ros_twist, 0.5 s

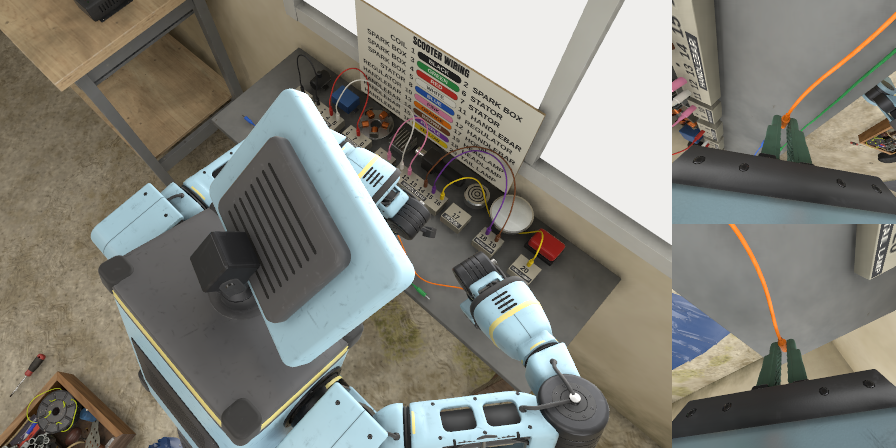R 443 -317 64, 5 -46 -89, 96 -21 17, 10. L 449 54 63, 7 47 -88, -97 -18 -17, 10. Base. Camera 84 -299 1189, 23 35 -91, 70 -71 -10

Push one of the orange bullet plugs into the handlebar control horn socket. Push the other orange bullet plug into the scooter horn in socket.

right_twist: {linear: {x: 0.066, y: 0.190, z: 0.066}, angular: {x: 0.85, y: -0.70, z: -0.70}}
right_gripper: {position: 0.000}
left_twist: {linear: {x: 0.060, y: 0.019, z: 0.065}, angular: {x: -0.85, y: -0.70, z: 0.71}}
left_gripper: {position: 0.000}
cmd_vel: {linear: {x: 0.000, y: 0.000}, angular: {z: 0.000}}
